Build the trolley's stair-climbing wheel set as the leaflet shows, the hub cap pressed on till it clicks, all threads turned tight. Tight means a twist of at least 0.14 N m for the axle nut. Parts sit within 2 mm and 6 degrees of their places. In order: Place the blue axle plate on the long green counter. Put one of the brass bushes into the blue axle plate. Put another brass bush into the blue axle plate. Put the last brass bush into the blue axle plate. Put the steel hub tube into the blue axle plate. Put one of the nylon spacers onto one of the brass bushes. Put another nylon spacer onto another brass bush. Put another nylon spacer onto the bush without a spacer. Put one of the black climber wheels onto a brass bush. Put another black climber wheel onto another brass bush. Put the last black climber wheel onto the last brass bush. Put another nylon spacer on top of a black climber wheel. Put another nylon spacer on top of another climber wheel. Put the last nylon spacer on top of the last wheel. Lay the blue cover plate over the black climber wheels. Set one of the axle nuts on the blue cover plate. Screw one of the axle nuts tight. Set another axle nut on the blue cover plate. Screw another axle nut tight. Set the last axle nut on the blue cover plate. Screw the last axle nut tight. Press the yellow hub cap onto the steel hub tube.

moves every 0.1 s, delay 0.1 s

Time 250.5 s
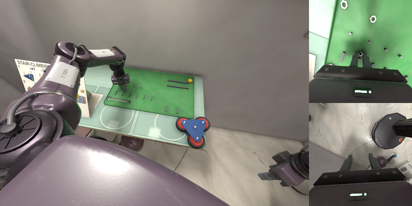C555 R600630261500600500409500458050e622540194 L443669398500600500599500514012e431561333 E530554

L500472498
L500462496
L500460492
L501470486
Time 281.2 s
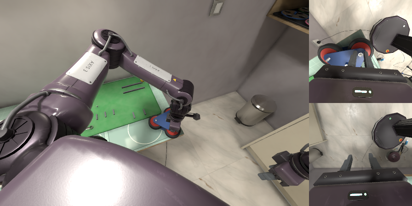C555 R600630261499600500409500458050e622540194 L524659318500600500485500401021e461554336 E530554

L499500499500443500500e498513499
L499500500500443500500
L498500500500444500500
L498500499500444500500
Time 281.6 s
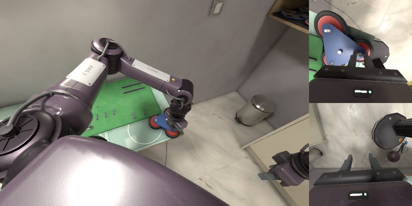C555 R600630261499600500409500458050e622540194 L524659318500600500566500425021e459560336 E530554

L499500499500444500500e499508499
L499500499500443500500e503499500
L499500499500443500500
L499500499500444500500e501500500
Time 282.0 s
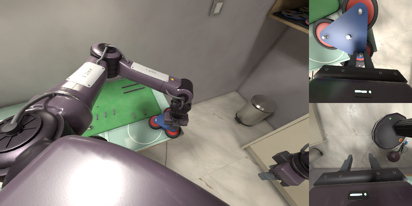C555 R600630261499600500409500458050e622540194 L524659318500600500600500503021e457563335 E530554

L499500500500444500500e502499500
L499500499500444500500e502499500
L499500499500443500500e501500500
L500500500500443500500e500501500
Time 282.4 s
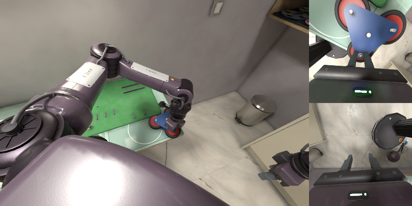C555 R600630261499600501409500458050e622540194 L524659318500600500562500578021e457563335 E530554

L499500500500444500500e501500500
L499500500500444500500e500501500
L499500499500443500500e502499500
L499500500500447500479
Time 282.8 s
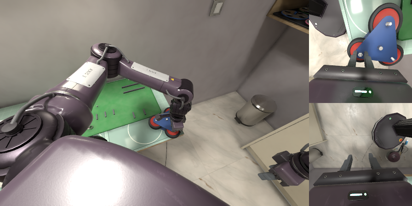C555 R600630261499600500409500458050e622540194 L524659318500600500480500598021e457564335 E530554

L499500500500468500500
L498500500500489500500e501500500
hold
hold
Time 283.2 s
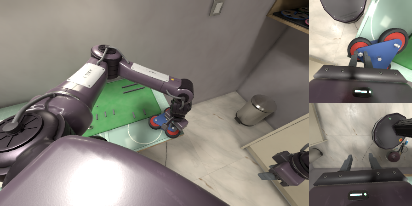C555 R600630262499600500409500458050e622540194 L524659318500600500435500576013e457564335 E530554

hold
hold
hold
L499500500500524500500
L499500500500548500500
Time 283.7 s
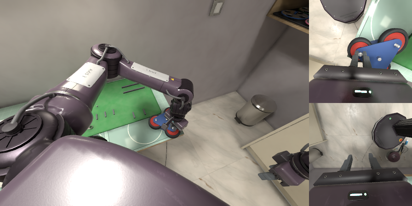C555 R600630262499600500409500458050e622540194 L524659318500600500435500576012e457564335 E530554

L499500500500555500500e506488501
L498500500500555500500
L498500500500555500500e505486501
L498500500500555500500
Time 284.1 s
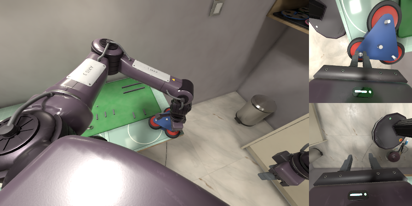C555 R600630262499600501409500458050e622540194 L524659318500600500508500600012e459559336 E530554

L499500500500556500500
L499500500500556500500e509487499
L499500500500556500500
L499500500500556500500e509484499
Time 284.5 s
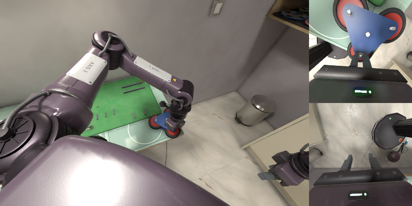C555 R600630262499600500409500458050e622540194 L524660318500600500580500560012e462554336 E530554

L499500500500555500500
L499501500500555500500
L499501500500556500500e505492499
L499501500500556500500
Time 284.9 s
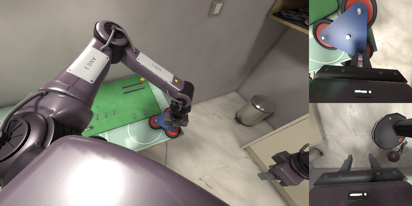C555 R600630262499600500409500458050e622540194 L524660318500600500598500479012e465548335 E530554

L499501500500555500500e501499500
L499501500500555500500e501502500
L499501500500556500500e501503500
L499501500500556500500e501502500
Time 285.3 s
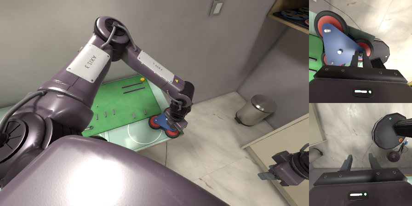C555 R600630262499600501409500458050e622540194 L524660318500600500548500412012e466546335 E530554

L499501500500556500500e501502500
L499501500500554500500e501502500
L499501500500544500500e498504501
L499501500500534500500
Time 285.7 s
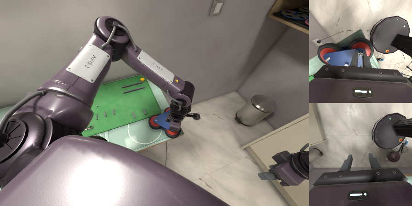C555 R600630262499600501409500458050e622540194 L524659318500600500466500406012e466546335 E530554

L499501500500527500500
L499501500500522500500e501500500
L499501500500519500500e498506501
L499501500500517500500
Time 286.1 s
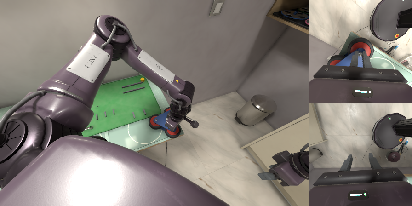C555 R600630262499600501409500458050e622540194 L524659319500600500430500428012e466545335 E530554

L499501500500516500500
L499501500500515500500
L499501500500514500500
L499501500500513500500
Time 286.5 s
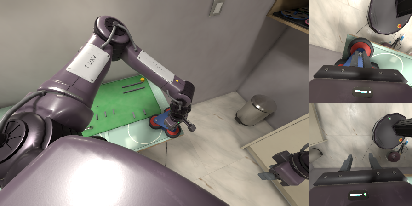C555 R600630262499600501409500458050e622540194 L524659318500600500415500447012e467545335 E530554

L499501500500511500500
L499501500500510500500
L499501500500510500500
L499501500500510500500
